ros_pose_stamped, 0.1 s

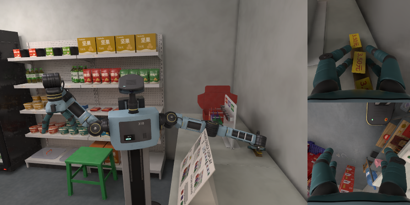R 303 -365 392, 0 0 -100, 0 100 0, 112, tips 19 -66 131, 19 66 131, -19 66 131, -19 -66 131. L 137 866 31, -66 49 -57, 59 81 0, 31, tips 19 24 131, 19 -24 131, -19 -24 131, -19 26 132. Base. Camera 1172 -86 701, -95 19 -25, 20 98 -4
right_pose: {position: {x: 0.3027, y: -0.3652, z: 0.3918}, orientation: {x: 0.000, y: -1.000, z: 0.000, w: 0.001}}
right_gripper: {position: 0.1117}
right_thumb: {thumb_x: 0.0186, thumb_y: -0.0659, thumb_z: 0.1311}
right_index: {index_x: 0.0186, index_y: 0.0657, index_z: 0.1312}
right_middle: {middle_x: -0.0186, middle_y: 0.0657, middle_z: 0.1312}
right_ring: {ring_x: -0.0186, ring_y: -0.0657, ring_z: 0.1312}
left_pose: {position: {x: 0.1367, y: 0.8659, z: 0.0309}, orientation: {x: -0.274, y: -0.843, z: -0.145, w: 0.440}}
left_gripper: {position: 0.0313}
left_thumb: {thumb_x: 0.0188, thumb_y: 0.0237, thumb_z: 0.1312}
left_index: {index_x: 0.0186, index_y: -0.0238, index_z: 0.1311}
left_middle: {middle_x: -0.0186, middle_y: -0.0241, middle_z: 0.1309}
left_ring: {ring_x: -0.0186, ring_y: 0.0263, ring_z: 0.1318}
base: {forward: 0.0000, left: 0.0000, turn_left: 0.000}

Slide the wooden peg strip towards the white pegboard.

right_pose: {position: {x: 0.3028, y: -0.3647, z: 0.3919}, orientation: {x: 0.000, y: -1.000, z: 0.000, w: 0.001}}
left_pose: {position: {x: 0.1421, y: 0.8619, z: 0.0301}, orientation: {x: -0.274, y: -0.843, z: -0.145, w: 0.440}}
left_gripper: {position: 0.0312}
left_thumb: {thumb_x: 0.0187, thumb_y: 0.0239, thumb_z: 0.1313}
left_index: {index_x: 0.0186, index_y: -0.0241, index_z: 0.1314}
left_middle: {middle_x: -0.0186, middle_y: -0.0182, middle_z: 0.1299}
left_ring: {ring_x: -0.0186, ring_y: 0.0233, ring_z: 0.1308}
base: {forward: 0.0001, left: 0.0000, turn_left: 0.000}
